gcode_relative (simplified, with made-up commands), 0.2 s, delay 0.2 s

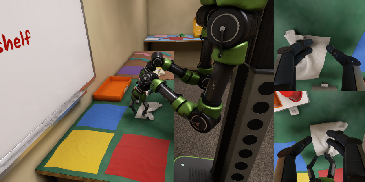R 427 -146 102, 0 1 -100, -99 12 0, 33, tips 0 -26 145, 12 25 147, -12 24 147. L 450 -1 33, 0 1 -100, 100 3 0, 31, tips 0 25 146, 12 -23 146, -12 -23 147. Base. Camera 252 822 614, 22 -86 -46, -98 -21 -6

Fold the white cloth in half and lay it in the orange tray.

T1 G91 G1 X0.8 Y-2.8 Z-0.1 A0.1 B0.1 C-0.7 S31.3
T2 G91 G1 X0.0 Y0.0 Z-4.3
